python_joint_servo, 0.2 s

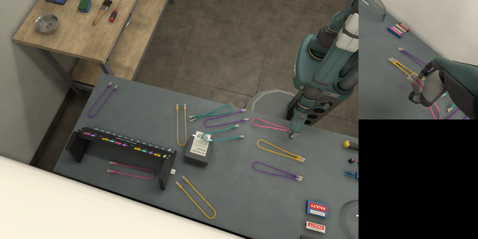R joints -82 19 142 -19 4, 97 413 931, -4 2 -100, 19 98 1, 11, tips 18 28 107, 18 65 108, 6 45 63. Torso joints 667. Base. Camera 436 942 2090, 16 -34 -93, -95 -31 -5
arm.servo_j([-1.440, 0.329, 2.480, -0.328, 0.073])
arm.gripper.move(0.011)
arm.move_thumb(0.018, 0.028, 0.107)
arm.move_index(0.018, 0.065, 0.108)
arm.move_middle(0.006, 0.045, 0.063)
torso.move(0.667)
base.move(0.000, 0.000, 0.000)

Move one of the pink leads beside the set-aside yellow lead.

arm.servo_j([-1.520, 0.447, 2.473, -0.439, 0.074])
arm.gripper.move(0.000)
arm.move_thumb(0.018, 0.035, 0.103)
arm.move_index(0.019, 0.058, 0.105)
arm.move_middle(0.006, 0.045, 0.062)
